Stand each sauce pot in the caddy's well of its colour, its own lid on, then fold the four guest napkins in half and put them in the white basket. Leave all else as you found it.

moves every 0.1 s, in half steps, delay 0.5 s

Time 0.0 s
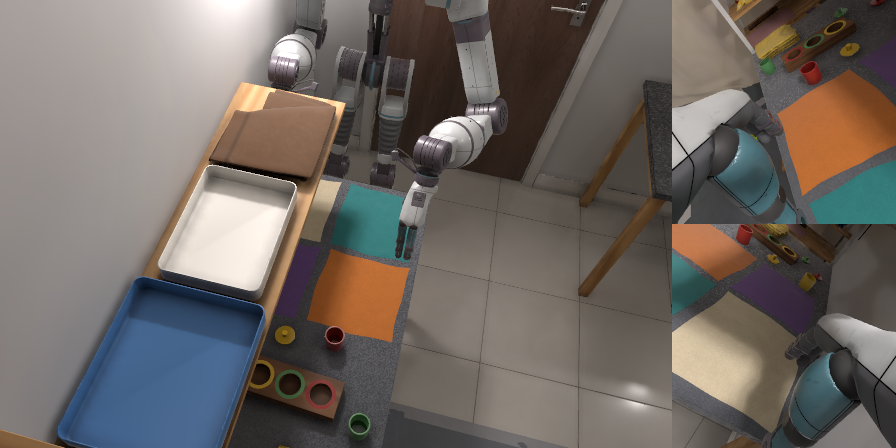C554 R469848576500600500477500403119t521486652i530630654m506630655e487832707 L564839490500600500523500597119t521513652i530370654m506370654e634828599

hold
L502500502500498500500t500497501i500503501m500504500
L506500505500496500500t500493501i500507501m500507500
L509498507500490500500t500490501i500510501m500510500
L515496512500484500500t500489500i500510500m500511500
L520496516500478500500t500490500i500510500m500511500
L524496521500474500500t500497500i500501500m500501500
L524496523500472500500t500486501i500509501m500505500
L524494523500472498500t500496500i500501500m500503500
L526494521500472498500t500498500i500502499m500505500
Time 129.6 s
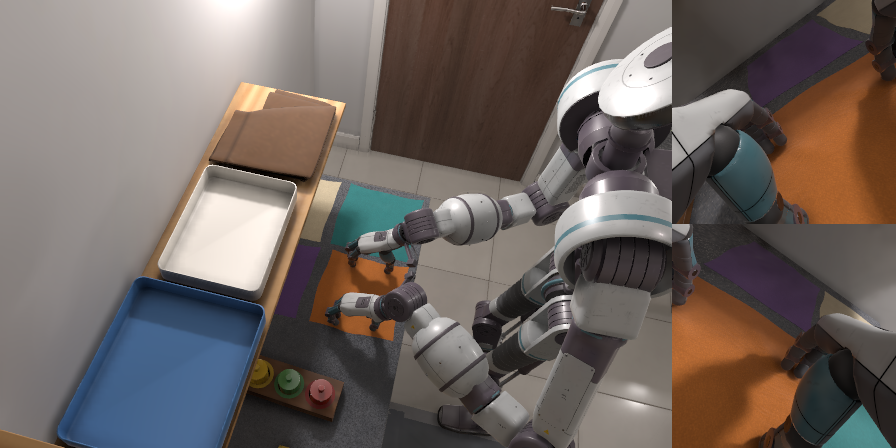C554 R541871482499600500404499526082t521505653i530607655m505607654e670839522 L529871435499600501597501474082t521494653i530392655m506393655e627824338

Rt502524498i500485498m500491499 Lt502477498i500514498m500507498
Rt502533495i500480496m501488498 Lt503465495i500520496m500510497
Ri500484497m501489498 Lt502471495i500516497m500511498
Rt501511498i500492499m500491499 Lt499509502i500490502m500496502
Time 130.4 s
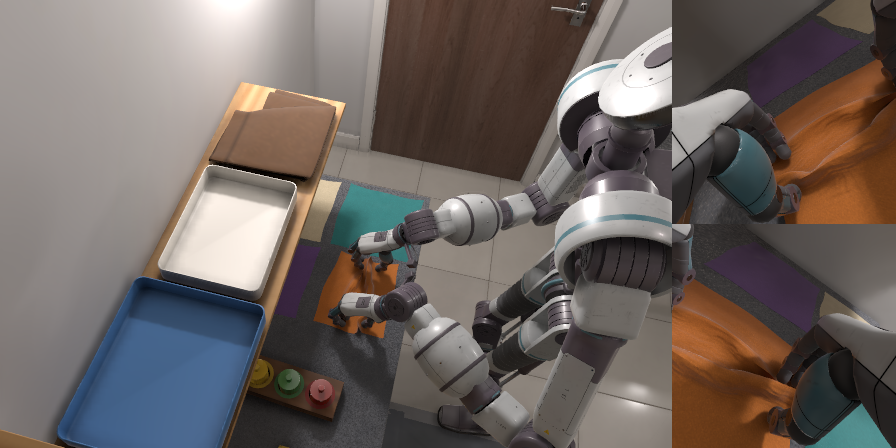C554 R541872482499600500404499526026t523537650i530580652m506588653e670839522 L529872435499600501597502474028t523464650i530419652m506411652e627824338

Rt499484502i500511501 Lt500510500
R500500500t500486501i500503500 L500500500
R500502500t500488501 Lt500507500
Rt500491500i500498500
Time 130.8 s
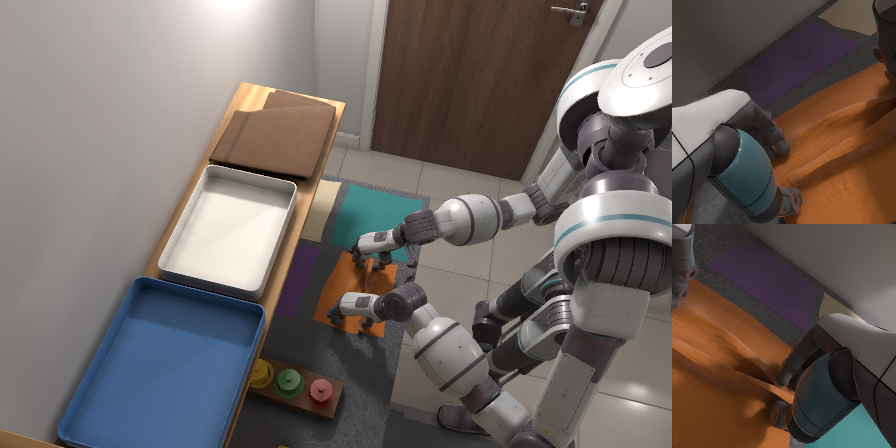C554 R541871483498600501404498526030t522535651i530584653m506586653e670839522 L529871435498600501597502474050t521475653i530405654m506405655e627824338

Rt500495500 Lt500501501
Lt500499501
Rt500499500 Lt500498500
Rt500500499 L500502500t500497500
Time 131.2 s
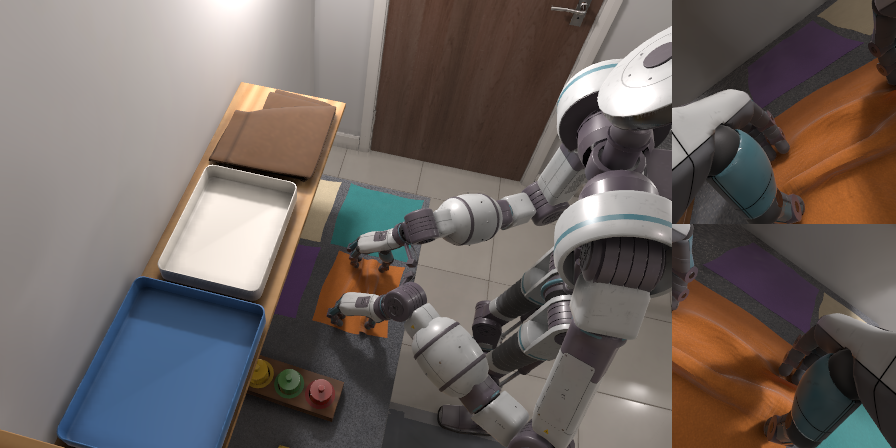C554 R541871483498600500404498526058t521519654i530597655m506596655e670839522 L529871435498600501597502474059t521484653i530405654m506404655e627824338

R500504500t500501500 L498504500t501497500
R500506500t500502500 L498504500t501496500
Rt500503500 Lt501495500
Rt500504500
Rt500505500 Lt500494499
Rt501506500 Lt500494499
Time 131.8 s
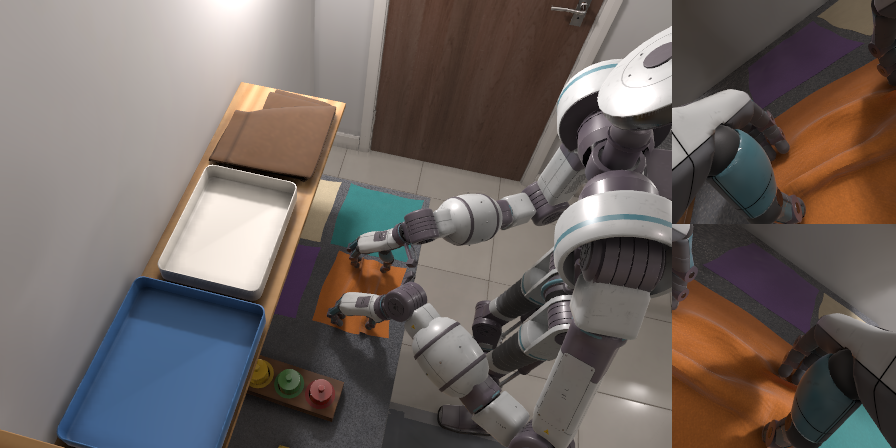C554 R540871483498600500404498526060t521515653i530596655m506596655e670839522 L529871435498600501597502474059t521484654i530405654m506404655e627824338

Lt500494499
Rt501507500
Rt501507500 L498504500
Rt501507500
hold
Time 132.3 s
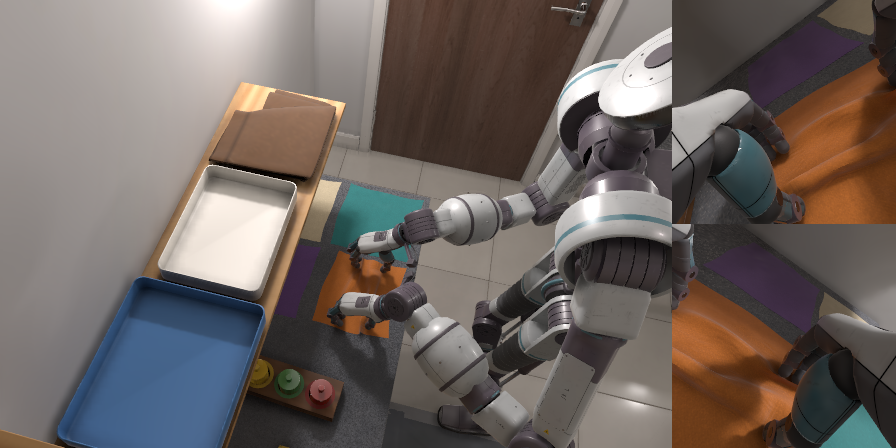C554 R541871482499600500404499526059t521516653i530596655m506596655e670839522 L529871435498600501597502474057t521482654i530405654m506404655e627824338

Rt501506500 Lt500499501
hold
hold
Rt500504499
Lt501500500
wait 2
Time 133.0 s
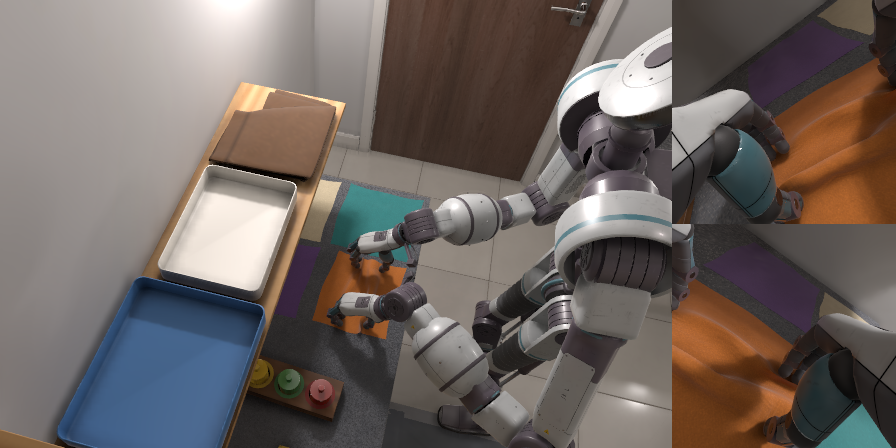C554 R541871482499600500404499526055t522520653i530596655m506596655e670839522 L529871435498600501597502474054t521478653i530405654m506404655e627824338

Rt500502500 Lt500501500
hold
Rt500501500
hold
Lt500501500
Rt500500501 L500502500
R500502500
hold
Lt500502500
Rt500499500
hold
Rt499498500
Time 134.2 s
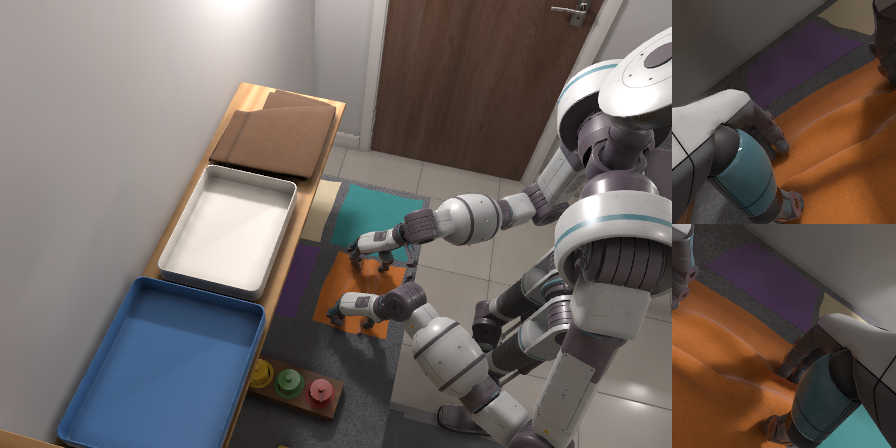C554 R541871482499600500404499526053t522522653i530596655m506596655e670839522 L529871435498600501597502474054t521479653i530405654m506404655e626824338

hold
hold
R500504500
Rt499497500
Rt499497499
hold
hold
Lt500502500
hold
hold
Rt500498501
Lt500502500
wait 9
Rt500497501
hold
hold
Rt500497500
hold
hold
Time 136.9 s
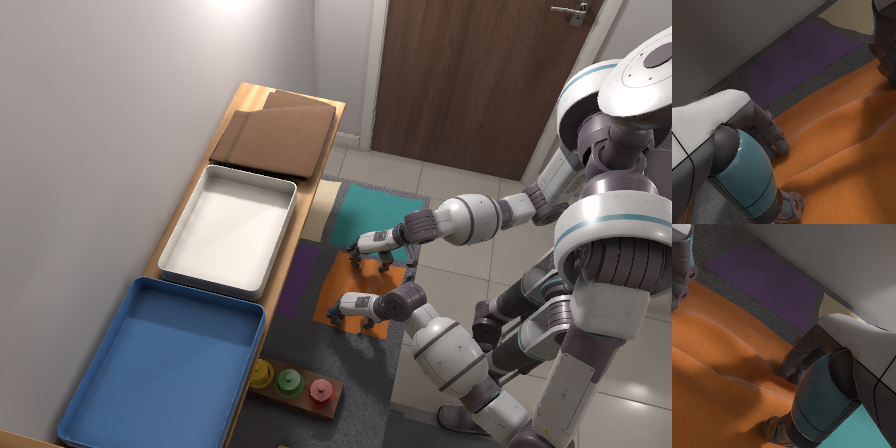C554 R540871482498600500404498526055t521520654i530596655m506596655e670839522 L529871435498600501597502474055t521480653i530405654m506404655e627824338

Lt500503501
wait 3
L500502500
Lt500502500
hold
hold
Rt500497499
hold
hold
Rt500497500 Lt500501499
hold
Rt500498501
hold
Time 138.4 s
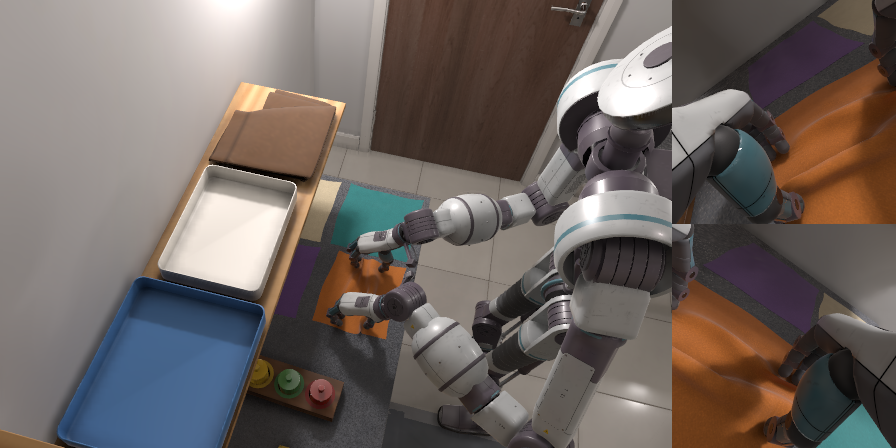C554 R540871482498600500404498526055t521520653i530596655m506596655e670839522 L528871435498600501597502474056t521480654i530405654m506404655e627824338

Rt500499501
hold
hold
Rt500499500 Lt500500501
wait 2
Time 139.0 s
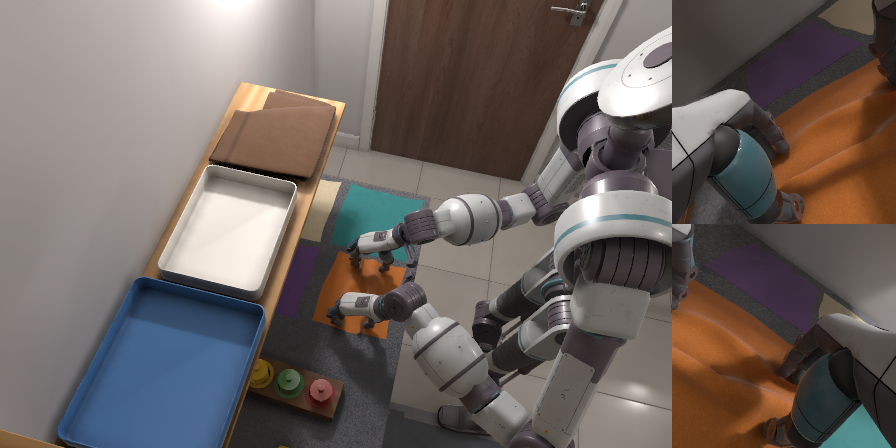C554 R540871482498600501404498526056t521519653i530596655m506596655e670839522 L528871435498600501597502474056t521481653i530405654m506404655e627824338

Rt500499500
Rt500500501
Rt500500501
Rt501500500 Lt500499500
hold
hold
hold
hold
Rt500501500
R500504500500500502500
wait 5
Lt501500499
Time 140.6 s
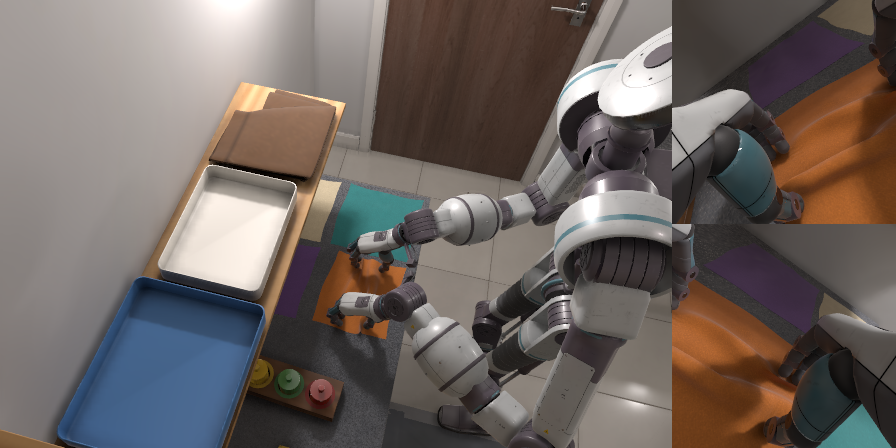C554 R540871482498600500404498526056t521520653i530596655m506596655e670839522 L529871435498600501597502474055t521480653i530405654m506404655e627824338

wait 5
Lt500499501
L500502500t500500501
hold
Rt500501500
L500504500
hold
Lt499500500
Rt500502500
hold
hold
Lt500501500
hold
hold
Rt501501500
hold
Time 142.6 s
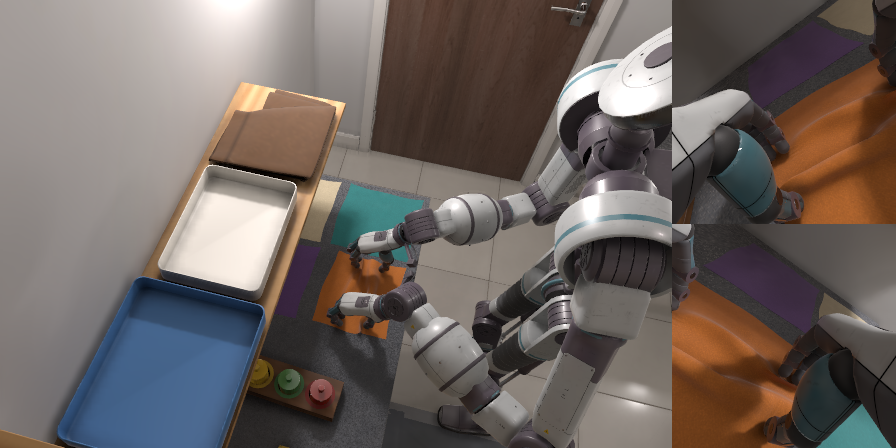C554 R541871482498600500404498526055t521520653i530596655m506596655e670839522 L529871435498600501597502474055t521480653i530405654m506404655e627824338

hold
hold
Lt500501500
hold
hold
hold
hold
Lt500502500
hold
hold
hold
hold
hold
hold
Rt501502500
hold
hold
hold
hold
hold
Lt500501501
hold
hold
hold
hold
hold
Lt500502500
hold
hold
Lt500502499
hold
hold
hold
hold
hold
hold
Lt500502501
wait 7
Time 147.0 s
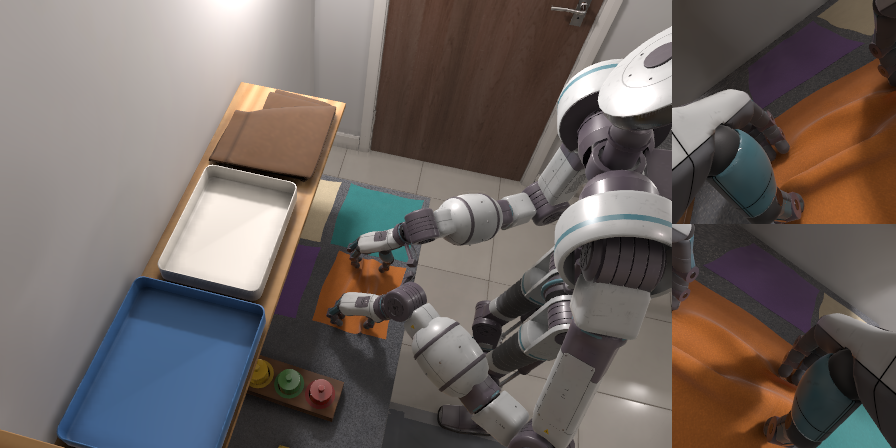C554 R541871482498600500404498526055t521520653i530596655m506596655e670839522 L529871435498600501597502474055t521480653i530405654m506404655e627824338

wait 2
R498502500t500504500i500497500m500497500 L500502500
R498500502t500505500i500494500m500495500
Rm500495500 L500500500
R498498500t500504500i500494500m500495500
Rt500504500i500494500m500495500
Rt500504500i500494500m500495500 Lt499500500
Rt500504500i500494500m500495500 Lt500499500
Rt500504500i500494500m500495500
Rt500504500i500494500m500495500
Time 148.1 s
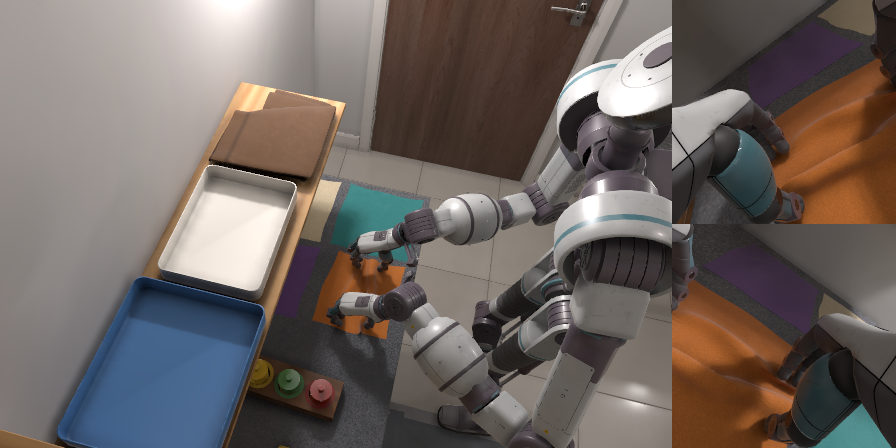C554 R540871483498600500404498526046t522524653i530590655m506591655e670839522 L529871435498600501597502474056t521481654i530405654m506404655e627825338

Rt500505500i500494500m500494500
Rt500505500i500494500m500494500
Rt500505500i500494500m500494500
R502502500t499505500i500494500m500494500
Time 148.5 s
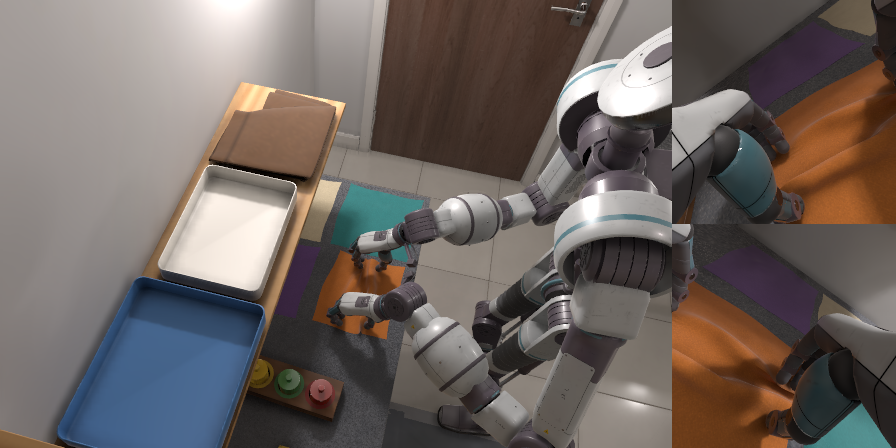C554 R540871482497600500404497526035t522529653i530582655m506585655e670839522 L529871435498600501597502474056t521481654i530405654m506404655e627824338

R502504500t499505500i500493500m500494500
Rt500505500i500493500m500494500
Rt500505500i500493500m500494500
Rt500506500i500493499m500494500
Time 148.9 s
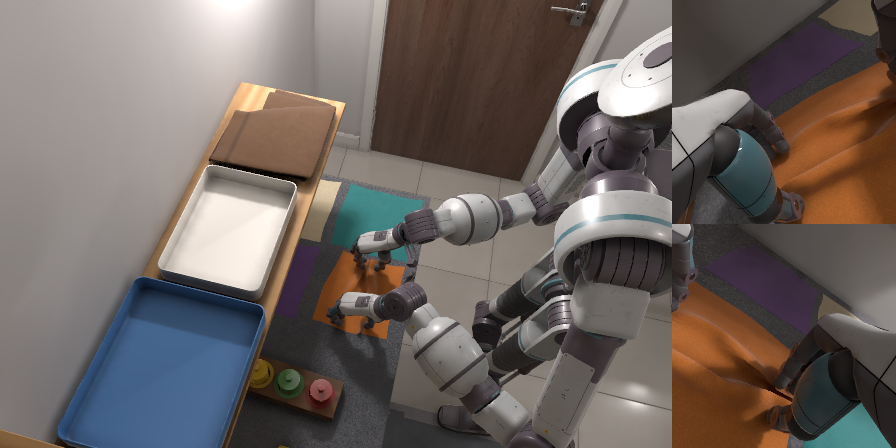C554 R540871482497600500404497526022t522534653i530575655m506578655e670839522 L529871435498600501597502474056t521481654i530405654m506404655e627824338

Rt500506500i500494499m500494500
Rt500506500m500494500
Rt500508499m500494499 Lt500499500
Rt500510497i500494498m500495497
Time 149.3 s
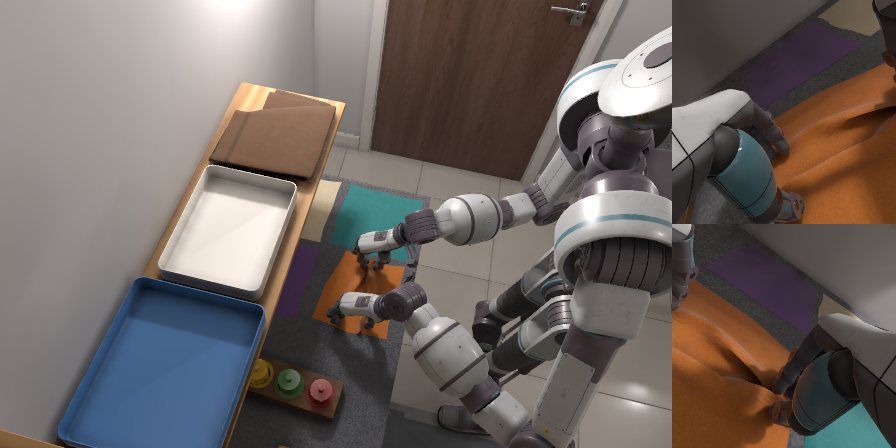C554 R540871483497600500404497526009t521539653i530567655m506570655e671839522 L529871435498600501597502474056t521481654i530405654m506404655e627824338

Rt502522492i499486494m501491495
Rt503533487i499479491m501488493 L500500500
Rt503534486i499478490m501487494 L502498498
hold
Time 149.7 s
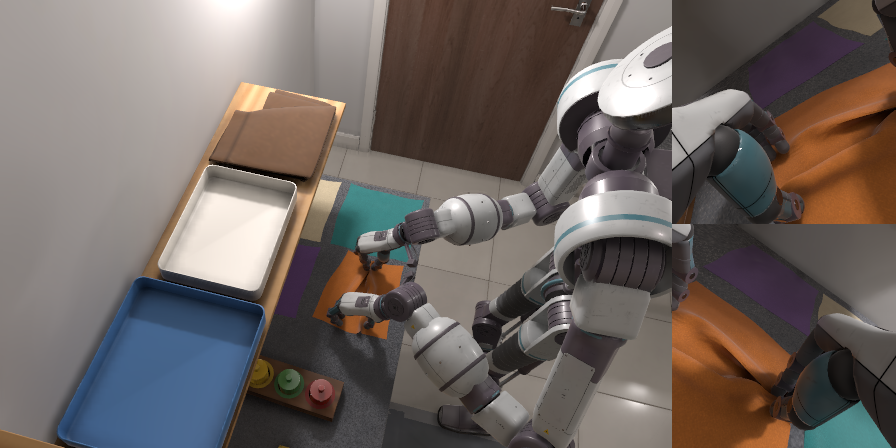C554 R540871483497600500404497526001t521542655i530563655m506565656e670839522 L529871435498600501597502474056t521481654i530405654m506404655e627824338

Rm501490495
hold
hold
hold
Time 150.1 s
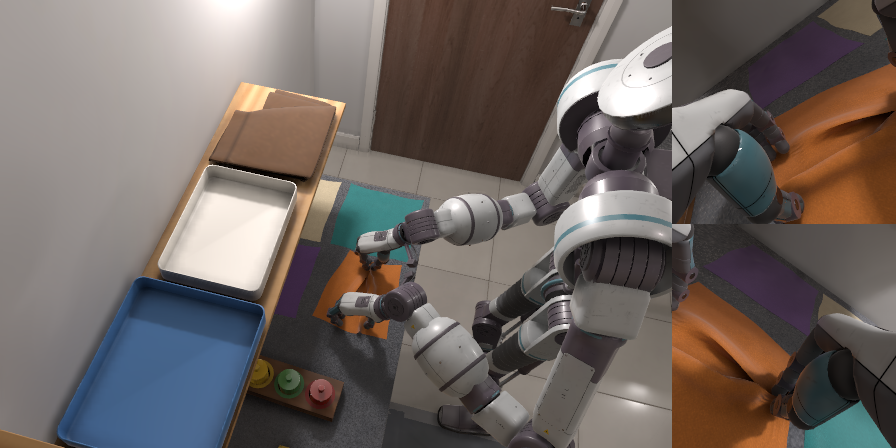C554 R540871482497600500404497526000t522544654i528562655m506562654e671839522 L529871435498600501597502474055t521480654i530405654m506404655e627824338

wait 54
L498498502t500501500i500499500m500499500
L496496502t500504500i500495500m500496500
L494496501498500498500m500496500
L494500501
L498504502
L500508500
L500506500
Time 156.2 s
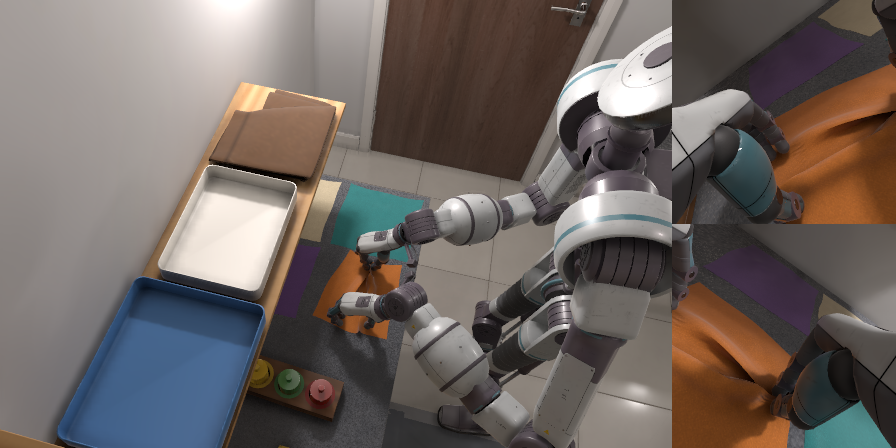C554 R540871482497600500404497526000t522544654i528563655m505561654e671839522 L529871435498600501597502474056t521480654i530404654m506404655e627824338

L500504500
hold
hold
Lt500495500i500503500m500504500
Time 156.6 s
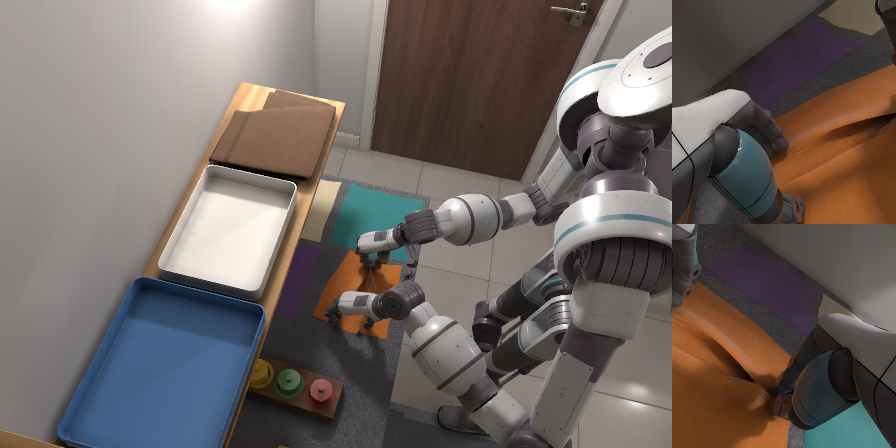C554 R540871482497600500404497526000t522544654i528563655m505561654e671839522 L528871435499600500597501474063t521484654i530400654m506400655e625825339

Lt500494500i500505500m500505500
Lm500505500
Lt501495500i500505500m500505500
Lt501495500i500505500m500505500
Li500505500m500505500
Lt500495500i500504500m500505500
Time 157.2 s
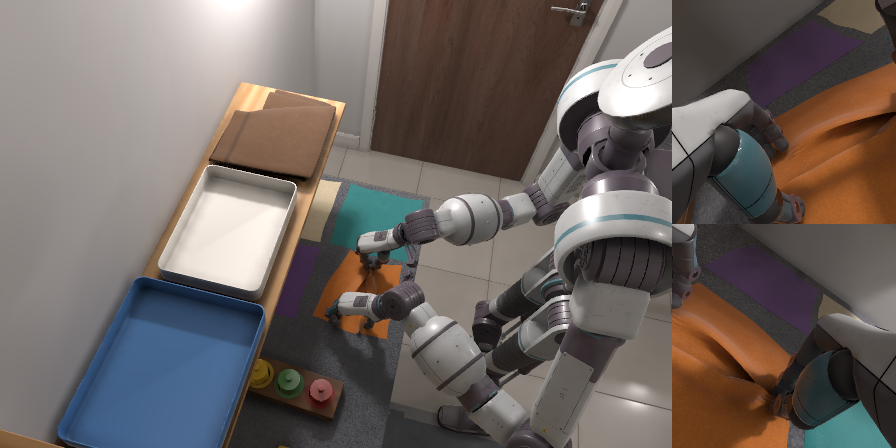C554 R540871482497600500404497526000t522544654i528563655m505561654e671839522 L528871435499600500597501474061t521483654i530402654m506402655e625825339

L500504500t500495499i500504500m500505500
Lt500494499i500504500m500505500
Lt500494500i500504500m500505500
Lt501495500i500504500m500505500
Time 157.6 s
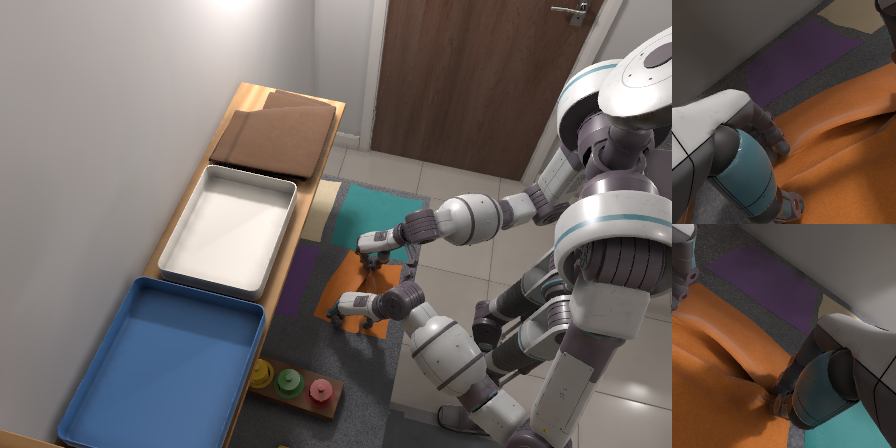C554 R540871482497600500404497526000t522544654i528563655m505561654e671839522 L528871435499600500597501474051t521480654i530408654m506409655e625825339

Lt501494500i500504500m500505500
Lt501493500i500504500m500505500
Li500504500m500505500
Lt500493500i500504500m500505500
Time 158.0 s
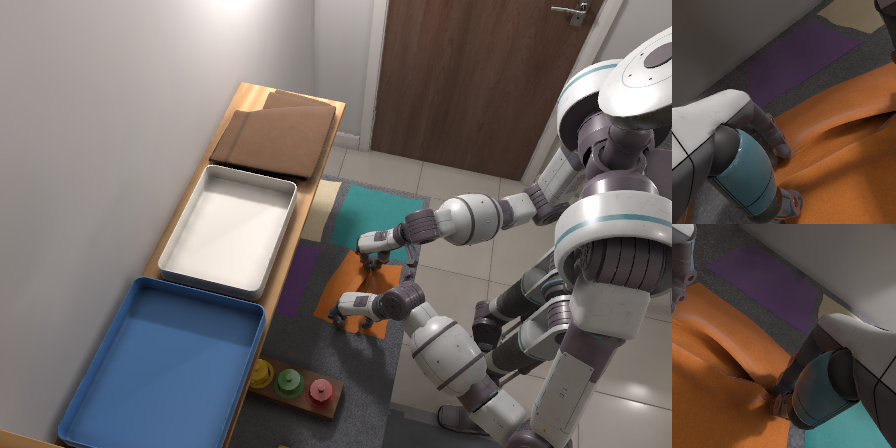C554 R540871482497600500404497526000t522544654i528563655m505561654e671839522 L528871435499600500597501474043t521477653i529412654m506414655e626825339

Lt500492499i500504500m500505500
L498504500t500492499i500505500m500505500
Lt500492499i500505500m500505500
Li500505500m500506500
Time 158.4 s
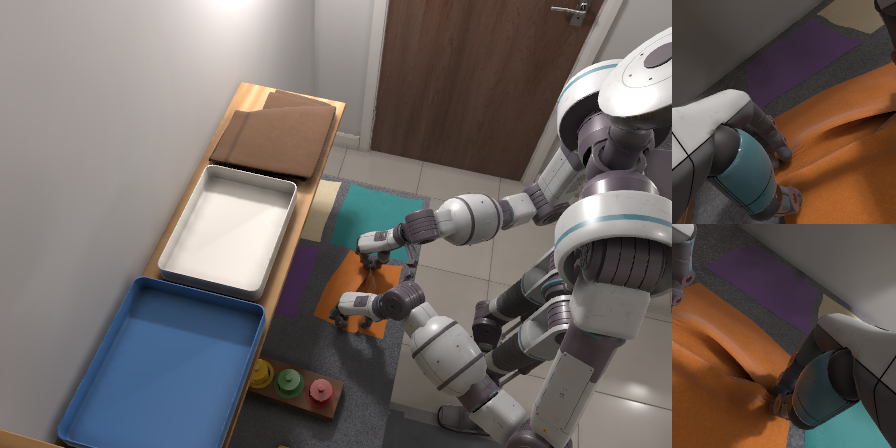C554 R540871482497600500404497526000t522544654i528563655m505561654e671839522 L528871435499600500597501474033t521473654i529418654m506421655e626825339

Lt500494500i500505500m500506500
Lt500495500i500505500m500506500
Lt500494500i500505500m500506500
Lt500493500i500506500m500506500
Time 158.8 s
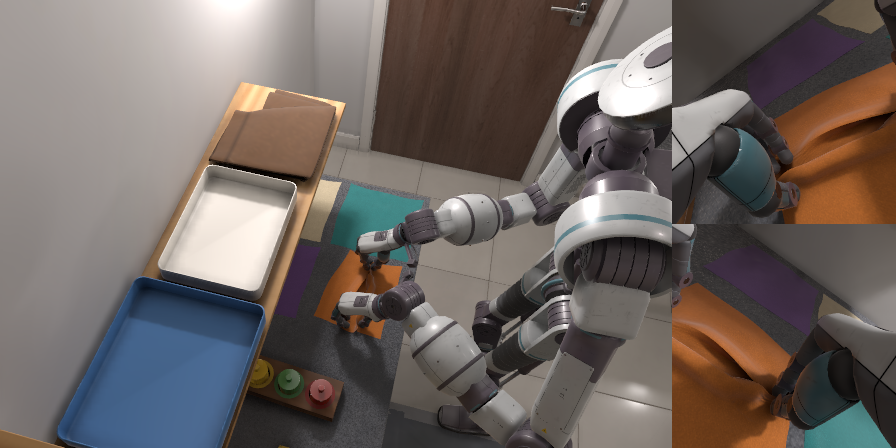C554 R540871483497600500404497526000t522544654i528563655m505561654e671839522 L528871435499600500597501474021t521467653i529423655m506427655e625825339

Lt500493500i500506500
Lt501492499i500506499
Lt501491499i500507499
Lt500492499
